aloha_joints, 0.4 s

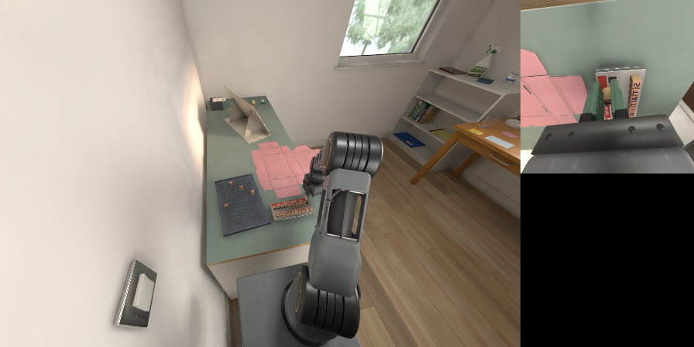R joints 25 38 105 0 37 59, 474 -189 73, 0 0 -100, -99 -11 0, 14. Torso joints 517. Base. Head -11 46. Camera 19 150 746, 68 -14 -72, -20 -98 0
[0.430, 0.661, 1.824, 0.004, 0.654, 1.028, 0.15, 0.517, 0.000, 0.000, 0.000, -0.201, 0.800]

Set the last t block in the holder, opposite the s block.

[0.446, 0.651, 1.856, 0.006, 0.629, 1.111, 0.10, 0.517, 0.000, 0.000, 0.000, -0.202, 0.798]
